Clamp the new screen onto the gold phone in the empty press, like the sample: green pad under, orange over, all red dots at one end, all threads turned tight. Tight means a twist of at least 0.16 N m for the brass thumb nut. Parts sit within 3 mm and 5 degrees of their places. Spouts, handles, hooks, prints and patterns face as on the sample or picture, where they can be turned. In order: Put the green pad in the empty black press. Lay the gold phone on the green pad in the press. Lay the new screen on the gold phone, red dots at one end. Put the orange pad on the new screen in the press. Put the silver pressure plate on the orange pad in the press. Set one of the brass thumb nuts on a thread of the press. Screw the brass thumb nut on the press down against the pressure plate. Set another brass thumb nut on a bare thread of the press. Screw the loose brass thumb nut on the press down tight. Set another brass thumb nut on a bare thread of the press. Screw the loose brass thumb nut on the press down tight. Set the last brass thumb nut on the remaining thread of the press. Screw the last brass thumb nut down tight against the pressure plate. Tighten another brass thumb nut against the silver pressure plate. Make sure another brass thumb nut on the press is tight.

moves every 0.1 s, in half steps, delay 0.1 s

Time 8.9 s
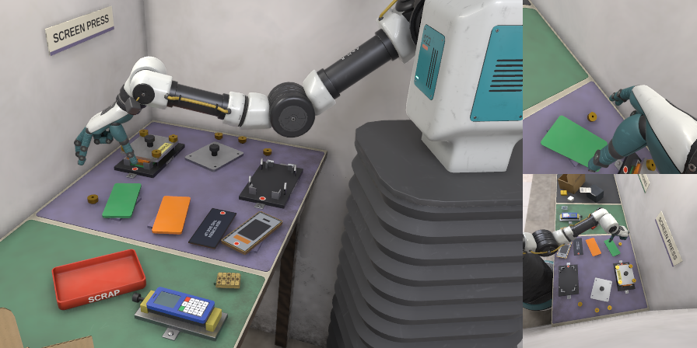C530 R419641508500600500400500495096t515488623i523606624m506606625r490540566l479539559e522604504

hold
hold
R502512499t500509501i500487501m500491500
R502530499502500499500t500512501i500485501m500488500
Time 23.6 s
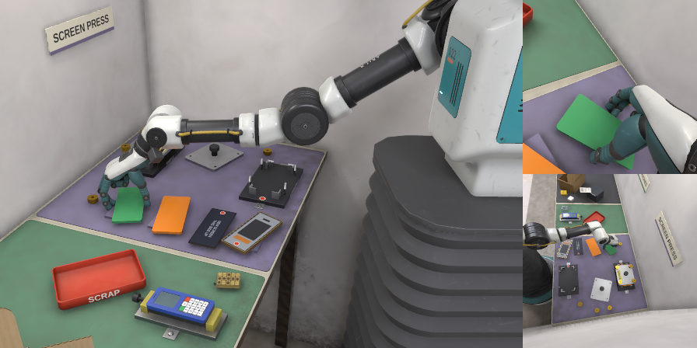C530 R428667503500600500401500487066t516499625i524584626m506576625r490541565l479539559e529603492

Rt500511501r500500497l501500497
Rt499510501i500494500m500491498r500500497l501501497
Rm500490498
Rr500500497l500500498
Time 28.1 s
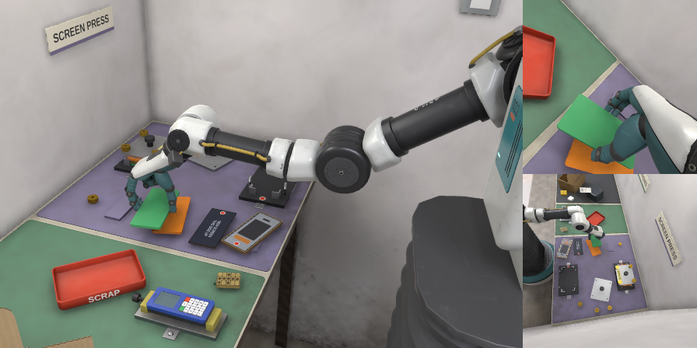C530 R448656484500600500401500513062t515500625i523577625m506576626r490543556l478541551e544604448

hold
hold
hold
hold
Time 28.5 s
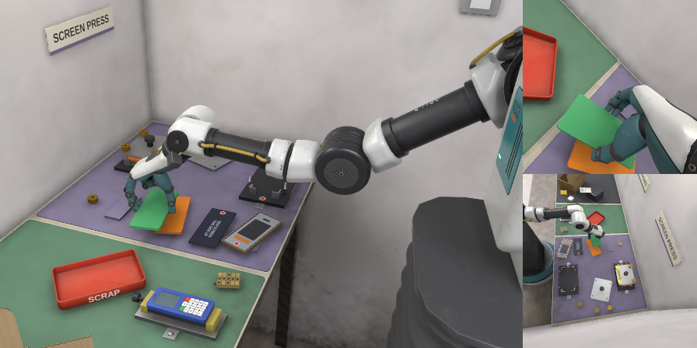C530 R448656484500600500401500513062t515500625i523577625m506576626r490543556l478541551e544604448

R514486506
R529478517500502500500
R549480533500504500500
R564484546500504500500
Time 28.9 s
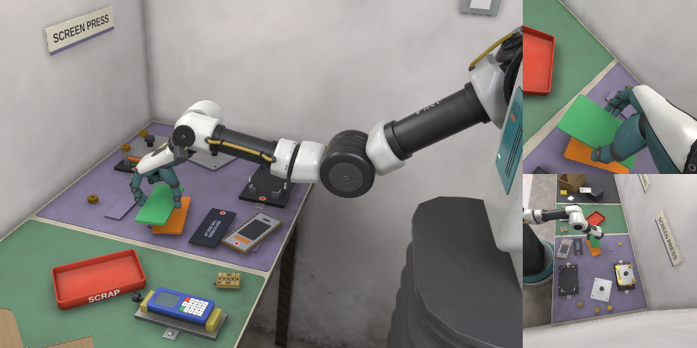C530 R453653488500600500401500514062t515500625i523577625m506576626r490543556l478541551e549608451

R576490555500504500500
R581492560500506500500
R581496560500506500500
R582496559499506498500t498513500
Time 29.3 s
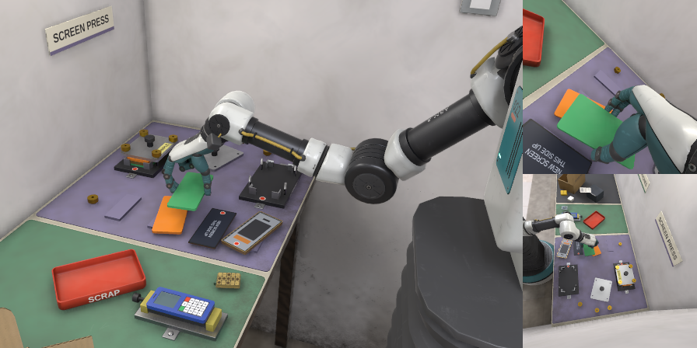C530 R470652501499600500402499518062t515500625i523577625m506576626r490543556l478541551e564616461

R581496560499504498500
R581496561500504500500
R581496561500506500500
R583496560500506500500
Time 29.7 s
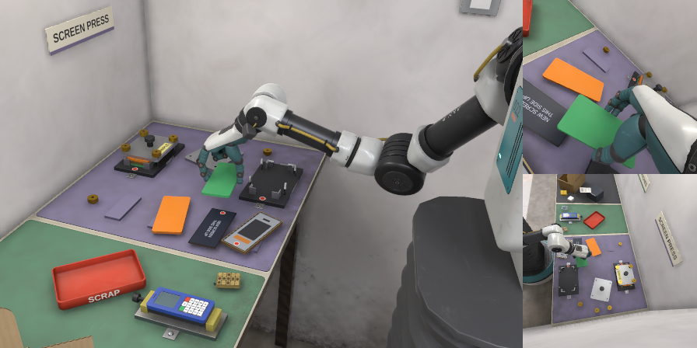C530 R488652515500600500402500522062t514500624i523577625m506576626r490543556l478541551e582617474

R581496560500506500500
R582496559500506500500
R579498556500506500500t501513501m500490497
R572502553
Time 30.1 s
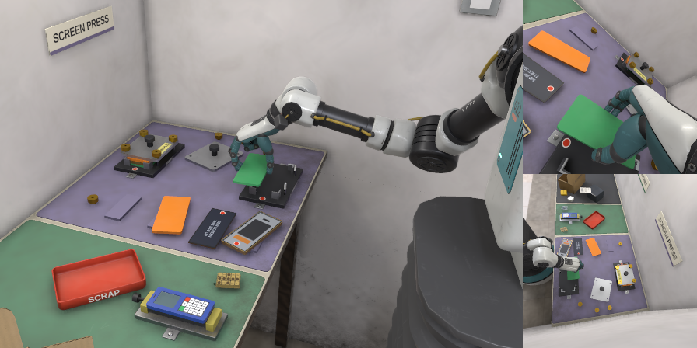C530 R505652528499600500404499526062t514500624i523577625m506576626r490543556l478541551e601610487

R556512543499504498500
R537522528
R520526512502502499500
R505524502
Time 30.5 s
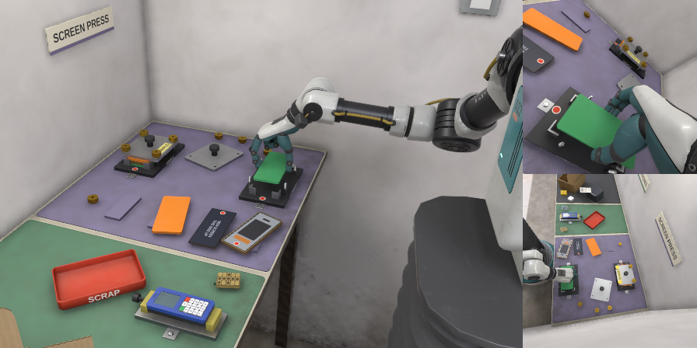C530 R514657535500600500404500528062t515500624i523577625m506576626r490543556l478541551e609605491

R501514497
hold
hold
hold
R499498498498500501500
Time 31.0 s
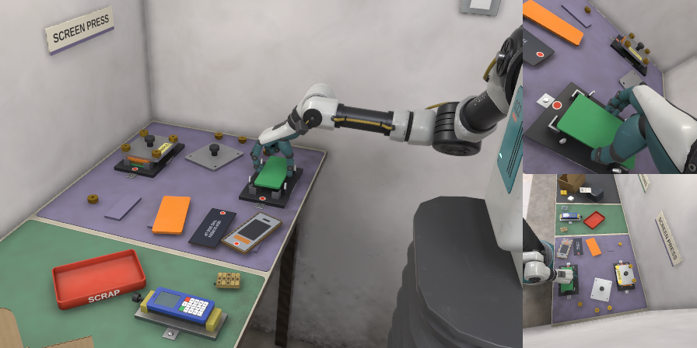C530 R515659535500600500404500528062t515500624i523577625m506576626r490543556l478541551e608606490

R496498497497500504500
R496498497496500505500
R498500496
R498502496498500501500
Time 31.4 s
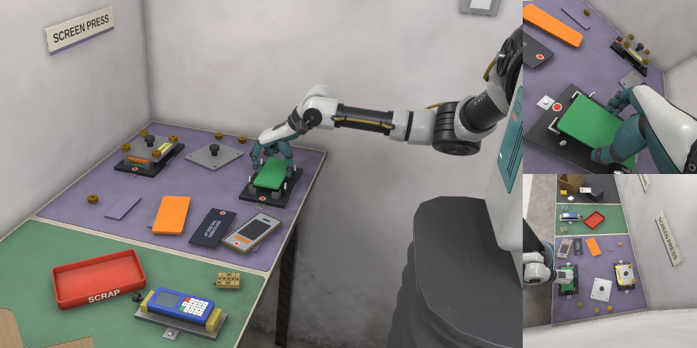C530 R514660535498600498404499528062t515500624i523577625m506576626r490543556l478541551e608606491

R501504497
R501504497
R501506497
R499506498
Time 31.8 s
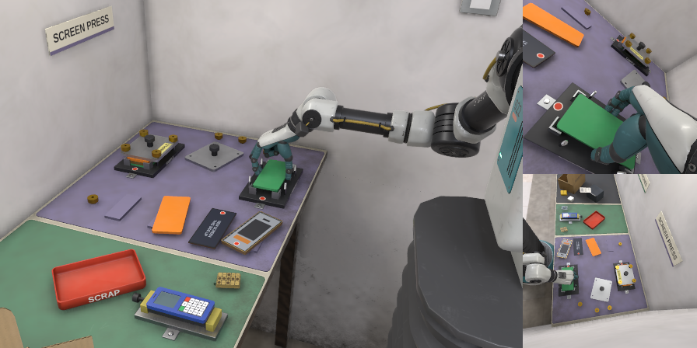C530 R514662535498600497404499528062t515500625i523577625m506576626r490543556l478541551e607607490

R499504498
R501504497
R501506497
R501506497
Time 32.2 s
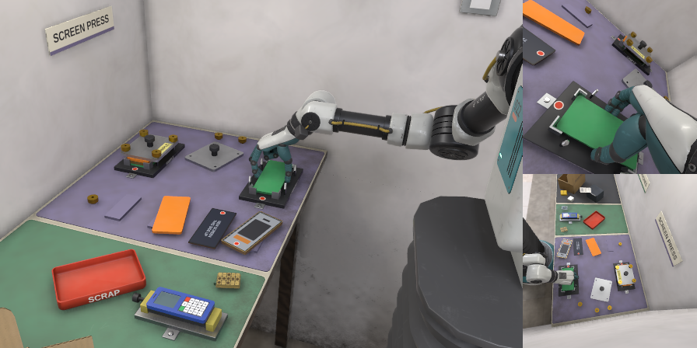C530 R514664535498600497404499528062t515500625i523577626m506576626r490543556l478541551e607608489

R501504497
hold
R501496497t498513500m500492498
hold
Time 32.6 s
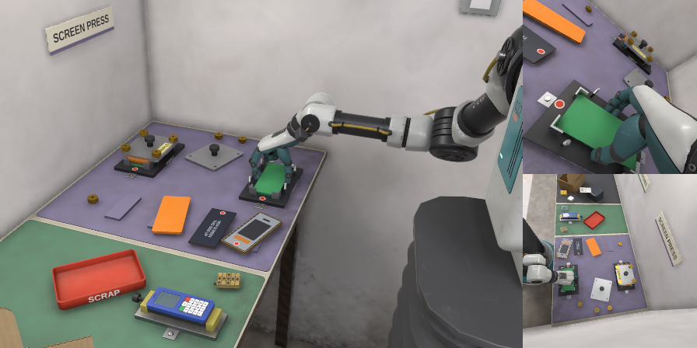C530 R514664535498600497404498528062t515500624i523577626m506576625r490543556l478541551e606609488

Rt499513501m500490498
hold
hold
hold
Rm500491498
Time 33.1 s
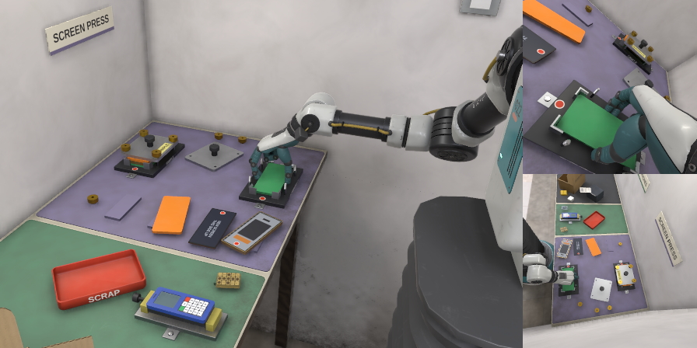C530 R514664535498600497404499528062t515500625i523577626m506576626r490543556l478541551e606609489

Rt500506501i500499500m500496499
Rt500499500i500501500m500501500
Rt500498500i500503500m500502500
Rt500496500i500505500m500504500
Rt500490499i500518500m500519500r500499502l500499501
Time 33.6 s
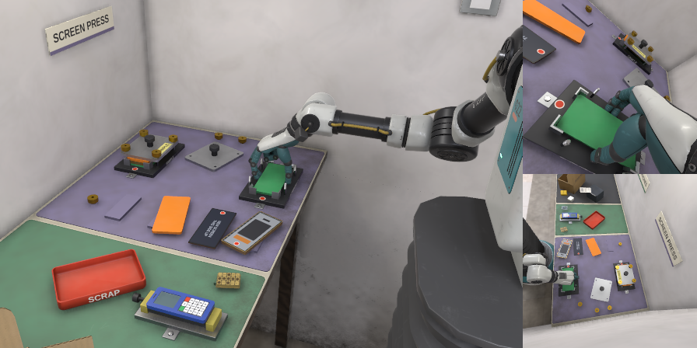C530 R514664535498600497404499528067t515497625i523580626m506578626r490543556l478541551e606609489

Rt500491498i500518500m500530498r500499503l500499503
Rt500494499i500514500m500529497r500498507l501498506
Rt500501501i500507500m500514498r500499506
Rt500504502i500503500m500498501
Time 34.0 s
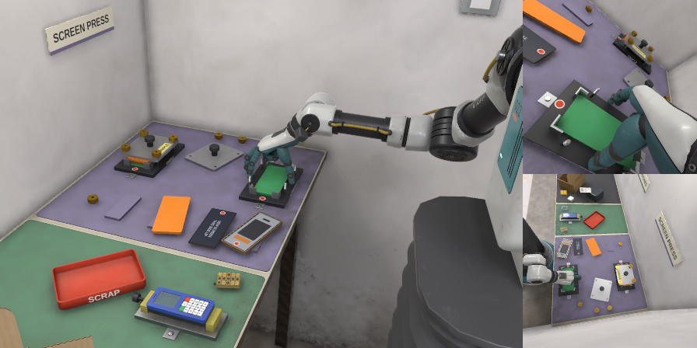C530 R514664535498600497404499528096t515488623i523600626m506609624r490540562l479539556e606609489

Rm500493501r500500502l500500503
Rm500494501r500500502l500500502
Rr500500502l500500502
Rr500500502
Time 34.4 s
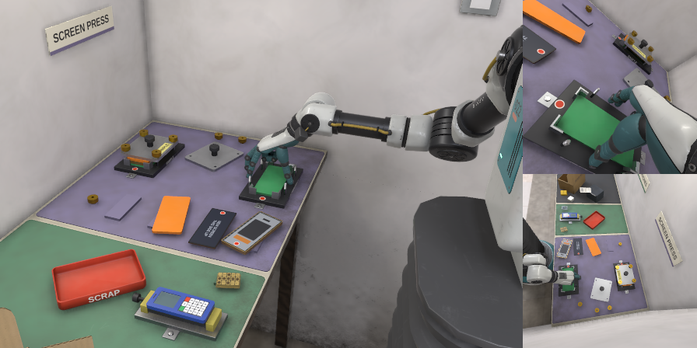C530 R514664535498600497404499528094t515492624i523601626m506602625r490541565l479539559e606609489

Rm500499500
hold
hold
R501476497
R501456493t500504500i500496500m500494501
